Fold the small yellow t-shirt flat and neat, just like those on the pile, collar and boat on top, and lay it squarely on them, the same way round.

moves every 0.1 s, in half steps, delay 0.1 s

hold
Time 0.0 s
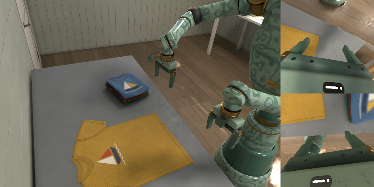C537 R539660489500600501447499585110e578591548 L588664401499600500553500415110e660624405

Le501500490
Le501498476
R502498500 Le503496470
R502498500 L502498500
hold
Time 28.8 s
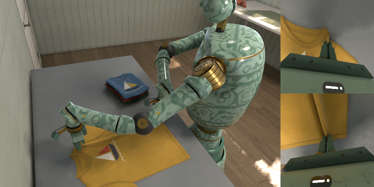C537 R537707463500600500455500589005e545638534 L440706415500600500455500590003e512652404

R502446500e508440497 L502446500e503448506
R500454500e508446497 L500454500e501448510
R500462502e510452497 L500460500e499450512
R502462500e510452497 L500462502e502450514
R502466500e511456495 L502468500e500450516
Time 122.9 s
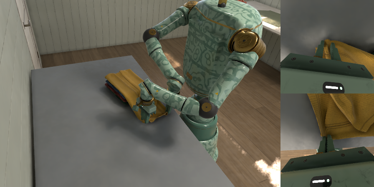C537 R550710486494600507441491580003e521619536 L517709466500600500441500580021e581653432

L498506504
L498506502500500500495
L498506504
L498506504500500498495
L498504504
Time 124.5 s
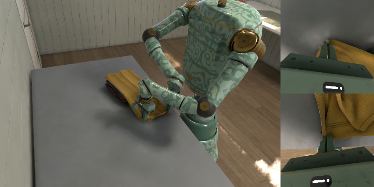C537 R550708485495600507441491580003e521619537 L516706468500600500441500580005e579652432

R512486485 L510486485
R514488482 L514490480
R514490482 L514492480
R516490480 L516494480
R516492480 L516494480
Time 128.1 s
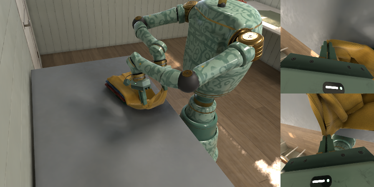C537 R542675491524591466447542574003e506617577 L515678465524591466447541574005e555621434

hold
L502498500
hold
hold
hold
R496484504 L497486506
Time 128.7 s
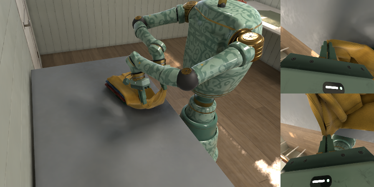C537 R542675492525590465447543573003e506617579 L514678465524591466447542574005e554619435

R493468509502500502500 L491472513502500500500
R491462513 L490464515502500502500
R493462513504500502500 L492464515502500502500
R493462513504500502500 L492466515502500502500
R493462513504498504500 L490466515502498502500
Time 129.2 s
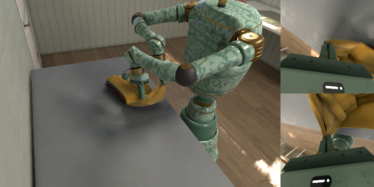C537 R540668494524591467447541574003e504612581 L512671468523591467447540574005e552614436

R493464513 L490464515502498502500
R493464511502500502500 L491466513502500502500
R495476507 L495480509
hold
hold
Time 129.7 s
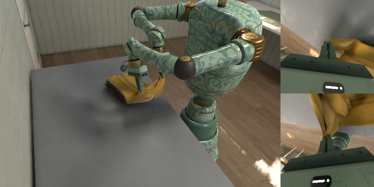C537 R538659497522593469446538575003e503604582 L510663472522592469446538575005e550608438

R502500500
hold
L502498500
hold
R502500498
hold
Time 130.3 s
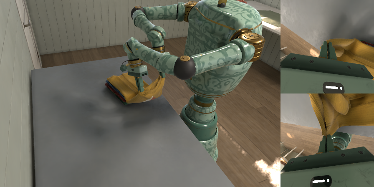C537 R538659497522593469446538575003e503604582 L510663471522592469446538575005e550608438

R502498500
hold
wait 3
B502494500
B505483500
R498500504500500500500 B508470500
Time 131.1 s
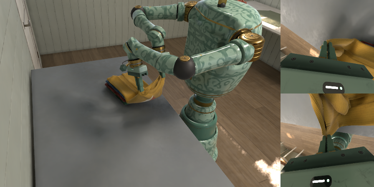C537 R537659498522593470446537575003e501604584 L509663473522593470446538575005e548608440

B511458500
B514450500
L500498502500500500500 B516443500
B517440499
B517438499
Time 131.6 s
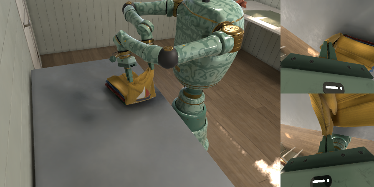C537 R522659519522593470446537575003e489604602 L494663494522593469446538575005e536608458

B517440500
B516444500
B514451500
B510462499
B507473500
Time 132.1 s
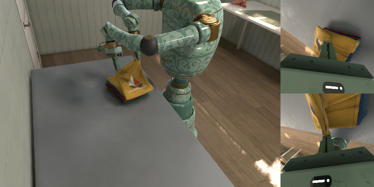C537 R503659546522593469446538575003e469604631 L475663521522592469446538575005e515608487

B504485500
hold
hold
hold
hold
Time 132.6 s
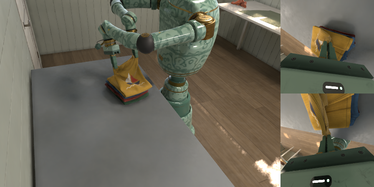C537 R502659549522593470446537575003e466604634 L473663524522593469446538575005e513608490

hold
L500500500
hold
hold
hold
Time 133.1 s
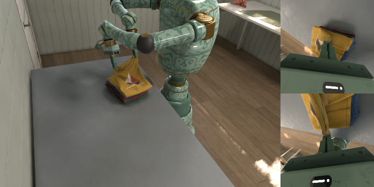C537 R502659549522593469446538575003e467604634 L473663524522593469446538575005e513608490

R498502502 L500502502
R496506504 L498506504
R495512509498500498500 L495508509
R493516513 L493510511498500498500
R492518515496500498500 L493514511
R492520515496500496500 L493518511496500498500
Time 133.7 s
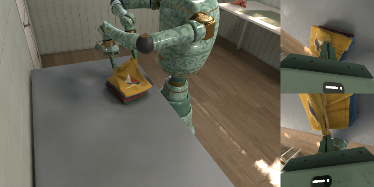C537 R500661551523592469446539575003e467606637 L472665525523592469446539575005e512609493

R492522515 L493518513
R492524515498500498500 L493518513498500498500
R492524515496500498500 L493518513498500498500
R490524515496500496500 L493520513
R491524513496500496500 L493518511498500500500
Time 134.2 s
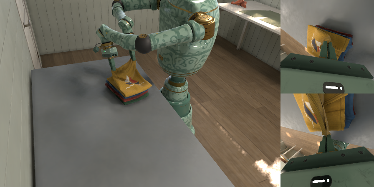C537 R498668555525591466447542574003e468611644 L470670529525591467447541574005e511613499

R491524513 L493518509496500498500
R493524513496500498500 L495520509
R493524511496500496500 L495520509
R493526511496500496500 L495520507498500500500
R493528509496500496500 L497522508498500498500
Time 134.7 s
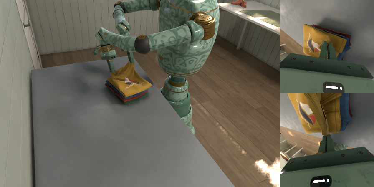C537 R496674558527589463448546572003e471617650 L468676531526590465447543573005e510617505

R495528509496500496500 L497522508498502498500
R495528509 L497522506
R495528507496500498500 L498522504498500500500
R497530506 L498524504498500498500
R497524506496502498500 L498520504498500498500
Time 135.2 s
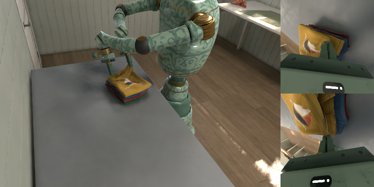C537 R494682560530586459449550570003e474622654 L467682533527589463448545572005e511621511

R499522506 L498520504
R500518502498500496500 L498514502498500500500
R500510500 L500508500
R500504500 L502504500
hold
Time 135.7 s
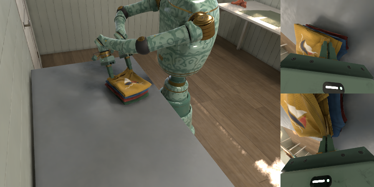C537 R493687561531585457450553569003e475626655 L467686534528588462448547572005e511623516

L500500500
L500500500
hold
hold
hold
R502498500498500500527 L502498500500500500525
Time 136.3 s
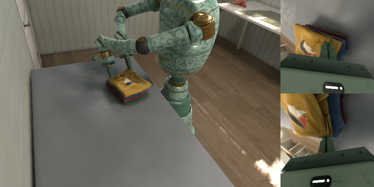C537 R493688561531585457451553569003e475626655 L467687534528588462448547572005e511623516

R502498500500500502500 L500496500
R498498504507500505500 L496496504502500504500
R493498511511500509500 L493496513509500507500
R490496515515500512500 L490498517513500511500
R488496517518500514500 L486498520518500514500
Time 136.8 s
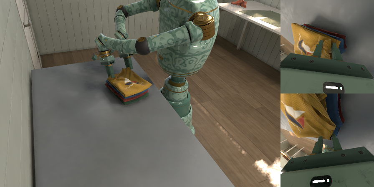C537 R492687563527588462448547572030e475624655 L465686535525591466447542574030e511623515

R486498520520500514500 L483498524520500514500
R484500520520500514500 L483500524520500514500
R484498522520500514500 L481500528520500514500
R486494520520500514500 L481498526518500514500
R488492519520500514500 L483494526518500514500
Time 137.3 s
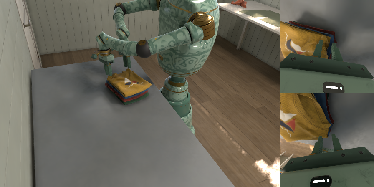C537 R488687568515596478444527578030e471618650 L461686542513598483443521579030e512624510

R490488517520500514500 L485492524515500512500
R491480513517500512500 L486484522513500511500
R493472511515500512500 L488474517513500509500
R500462504515500512500 L495462509513500509500
R509452493515500510500 L502452502511500507500
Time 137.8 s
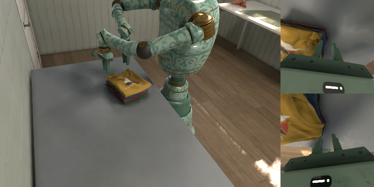C537 R486682572503600494442507581030e468611644 L457681548503600496441505581030e513625507

R516446482511500505500 L509446493507500505500
R521444475 L515444486
R523448475 L518448484
R524456477 L516454484
R518470482 L513470487
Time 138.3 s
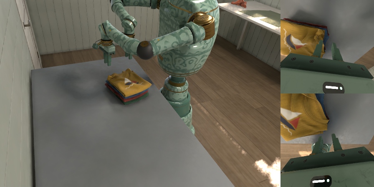C537 R490668567500600500442500581030e466599634 L460668545499600500441499581030e513620497

R513480489 L509480491
hold
hold
R502500500
hold
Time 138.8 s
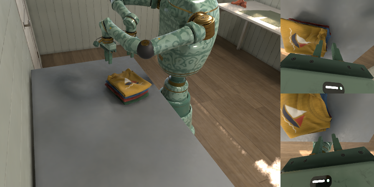C537 R492664564500600500442500581030e466595630 L461664543500600500441500581030e514617494

L502500498
R500498500 L506504495
L509510491
L514516484502500502500
L520524478504500502497
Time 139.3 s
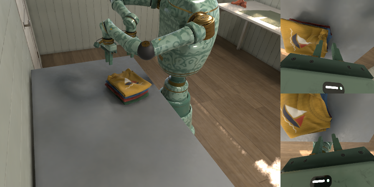C537 R492664564500600500442500581030e466595630 L462666542499600500441500581030e514618492

L523530475504500502500
L525534473
L525536473502500502500
L525538475504500502500
L524540477504500502500e534540476
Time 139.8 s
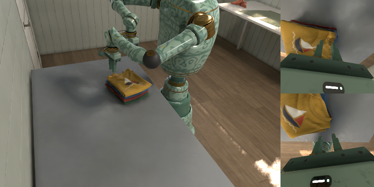C537 R492664564500600500442501581030e466595630 L469676534498600504442496581027e523627482

L520542480504500504497
L516542484
L515536486502500502500
L511526491502500502500
L507518493
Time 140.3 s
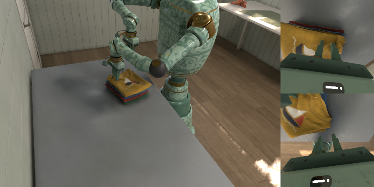C537 R492664564500600500442501581030e466595630 L473685530496600506442492581024e529634479

L506510497
hold
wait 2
L500500500
L500504500
L500506502
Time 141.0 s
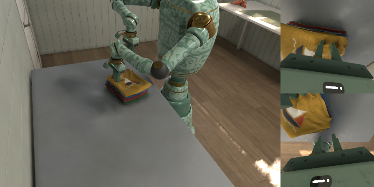C537 R492664564500600500442500581030e466595630 L473687530495600507442492581024e531636478

L500506502
L500506502
L502506502
L502508500
L500508500
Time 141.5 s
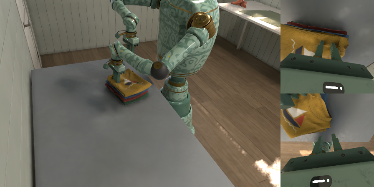C537 R492664564500600500442500581030e466595630 L473689530495600507442492581024e531636479

L500506500
L500506502
hold
L500504502
L500504500
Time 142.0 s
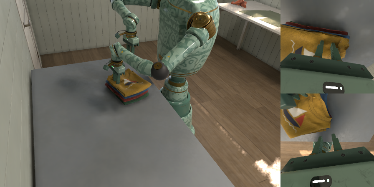C537 R492664564500600500442500581030e466595630 L473691530495600507442492581024e531637479

hold
L500504500
hold
hold
R500500500 L500504502
L500506502
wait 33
L500506500502500500506
L498506502
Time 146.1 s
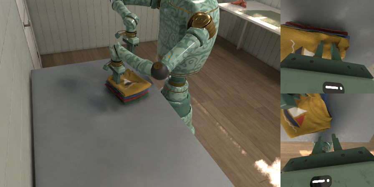C537 R492664564500600500442500581030e466595630 L473691530495600507442492581026e531637479

L498506504500500500507
L498506504
L498506504500500500506
L496506504
L498506504500500500506
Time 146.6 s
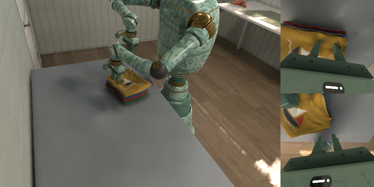C537 R492664564500600500442500581030e466595630 L472691531496600507442492581042e530637480

L498506504
L498506504500500502506
L497506506
L498506504500500500507
L498506504
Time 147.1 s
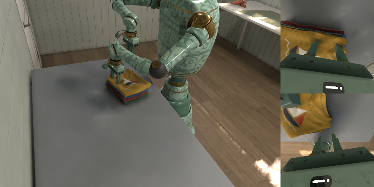C537 R492664564500600500442500581030e466595630 L471690533495600507442492581059e529637482

L498506504500500500506
L496506504
L498506504502500500506
L499506506
L498506504500500500506
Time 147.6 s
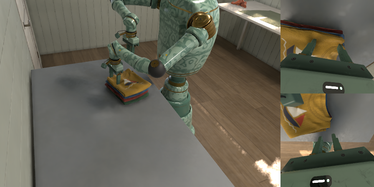C537 R492664564500600500442500581030e466595630 L470690534496600507442492581070e528637483

L496506504
L496506504502500502506
L497504506502500502500
L498506504502500502507
L497506506
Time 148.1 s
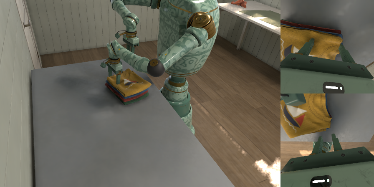C537 R492664564500600500442500581030e466595630 L469690536495600507442492581088e527637485

L498506504500500500506
L496506504
L496506504502500502506
L497504506
hold
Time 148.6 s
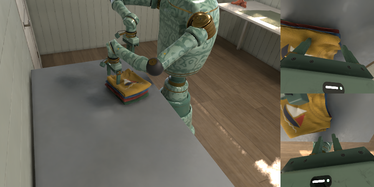C537 R492664564500600500442500581030e466595630 L468690537496600506442492581100e526636487

L498506502
hold
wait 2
L500502502
L500492502
L500478502502500502500
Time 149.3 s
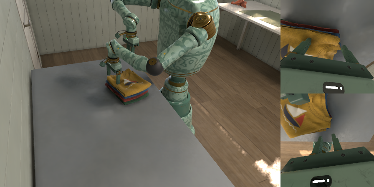C537 R492664564500600500442500581030e466595630 L468690537496600506442493581100e525636487

L500464502500500500500
L502454498498500498500
L507444489496498496500
L512438481493498495500
L515440476493500495500
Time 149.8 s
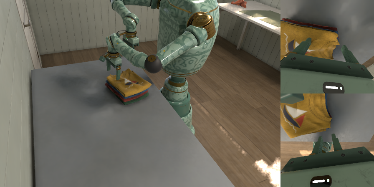C537 R492664564500600500442500581030e466595630 L468680537497600504441494581100e523631485

L517448474
L515460476
L512472483500500498500
L507484491
hold
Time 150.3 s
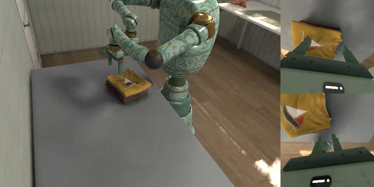C537 R492664564500600500442500581030e466595630 L472668531499600501441498581100e523622478

hold
hold
L508502495500498500494
L517504492498494500481
L527508489498488500500
